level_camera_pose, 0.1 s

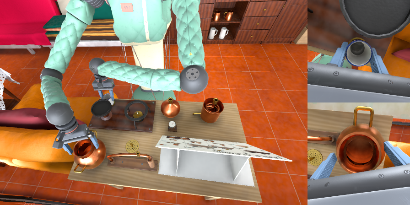R -375 640 221, 7 95 -32, -98 0 -21, 110. L -338 690 543, -1 95 -32, -100 0 2, 50. Camera 762, -7 81 58, 100 8 0
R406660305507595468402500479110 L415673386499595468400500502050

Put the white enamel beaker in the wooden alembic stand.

L415674386500595467400500502041
